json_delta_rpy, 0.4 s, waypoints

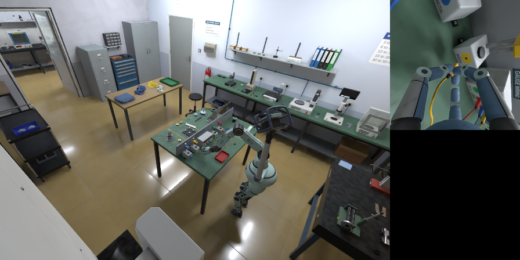R 621 184 63, 76 5 -65, 41 -81 42, 4, tips 0 -13 145, 3 2 142, -11 7 146. Base. Camera -149 1499 1551, 45 -66 -61, -80 -59 5

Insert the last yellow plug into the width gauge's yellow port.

{"arm": {"position": {"x": 13.6, "y": -3.7, "z": -7.0}, "rotation": {"roll": 2.3, "pitch": 1.7, "yaw": -6.5}, "grip": 0.00, "thumb": {"thumb_x": 0.0, "thumb_y": 11.0, "thumb_z": -6.0}, "index": {"index_x": 4.0, "index_y": 2.0, "index_z": 3.0}, "middle": {"middle_x": 10.9, "middle_y": -15.0, "middle_z": -9.0}}}
